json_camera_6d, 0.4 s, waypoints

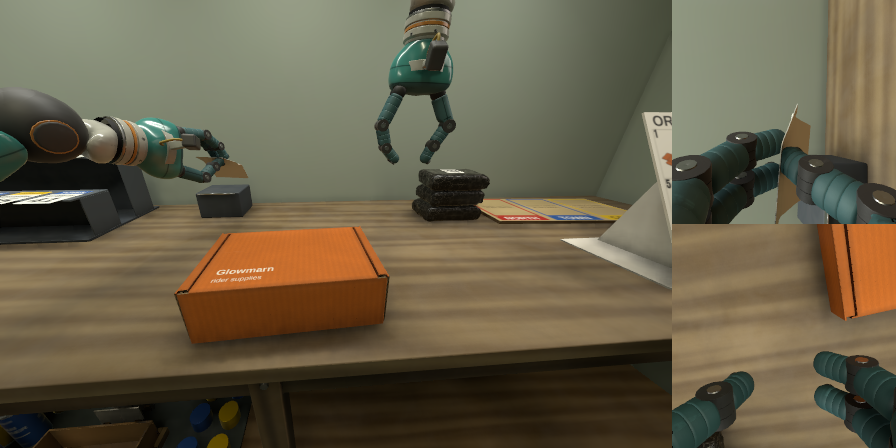R 122 -117 372, -2 92 38, -100 -3 3, 37, tips 0 -27 145, 12 26 147, -12 27 147. L -241 -131 455, 30 -13 94, 2 99 13, 0, tips 0 5 144, 12 -6 146, -12 -7 146. Base. Head -2 23. Camera 1056, 0 -92 -38
{"right": {"position": [0.122, -0.117, 0.372], "rotation": [-0.040, 0.382, -0.923, -0.999, -0.033, 0.030], "gripper": 0.037, "thumb": [0.000, -0.027, 0.145], "index": [0.012, 0.026, 0.147], "middle": [-0.012, 0.027, 0.147]}, "left": {"position": [-0.241, -0.131, 0.455], "rotation": [0.952, 0.024, -0.304, 0.017, 0.991, 0.131], "gripper": 0.000, "thumb": [0.000, 0.005, 0.144], "index": [0.012, -0.006, 0.146], "middle": [-0.012, -0.007, 0.146]}, "base": [0.000, 0.000, 0.000], "head": [-0.041, 0.393]}

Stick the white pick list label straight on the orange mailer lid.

{"right": {"position": [0.122, -0.117, 0.372], "rotation": [-0.042, 0.386, -0.922, -0.999, -0.034, 0.031], "gripper": 0.036, "thumb": [0.000, -0.026, 0.145], "index": [0.012, 0.026, 0.146], "middle": [-0.012, 0.027, 0.147]}, "left": {"position": [-0.191, -0.147, 0.492], "rotation": [0.928, 0.050, -0.368, -0.001, 0.992, 0.130], "gripper": 0.000, "thumb": [0.000, -0.015, 0.132], "index": [0.012, 0.015, 0.135], "middle": [-0.012, 0.010, 0.137]}, "base": [-0.025, -0.001, 0.071], "head": [-0.041, 0.393]}
